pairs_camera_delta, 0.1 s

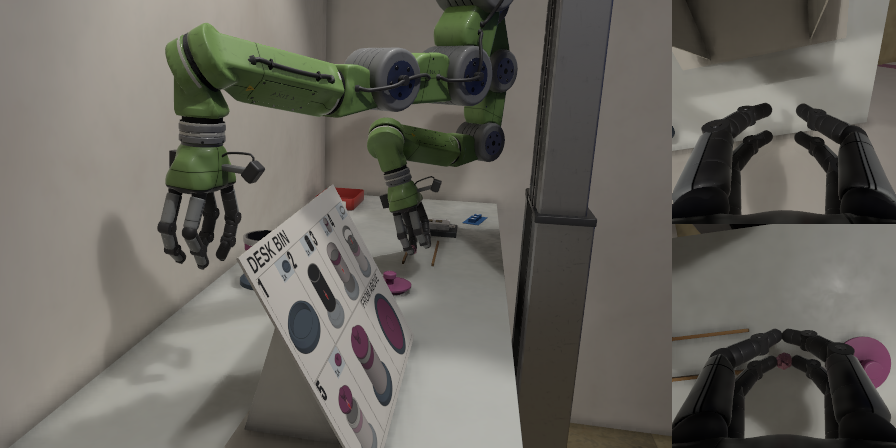R 189 49 1388, 31 94 14, -31 24 -92, 0, tips 18 -9 143, 18 6 142, -18 16 146, -18 -16 146. L -184 38 836, -7 96 27, -42 22 -88, 26, tips 19 21 146, 18 -21 147, -18 -21 147, -18 21 146. Base. Camera 465, 2 -97 -26

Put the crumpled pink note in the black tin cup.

R: position x=-53 y=-16 z=-17 rotation rx=+1.1 ry=+5.1 rz=+2.4 thumb thumb_x=+0 thumb_y=+0 thumb_z=+0 index index_x=+0 index_y=-1 index_z=-1 middle middle_x=+0 middle_y=-13 middle_z=-5 ring ring_x=+0 ring_y=+13 ring_z=-5 | L: position x=-1 y=+0 z=+0 grip=+1 thumb thumb_x=+0 thumb_y=+0 thumb_z=+0 index index_x=+0 index_y=-1 index_z=+1 middle middle_x=+0 middle_y=+0 middle_z=+0 ring ring_x=+0 ring_y=+0 ring_z=+1 | base forward=+0 left=+0 turn_left=+0.0
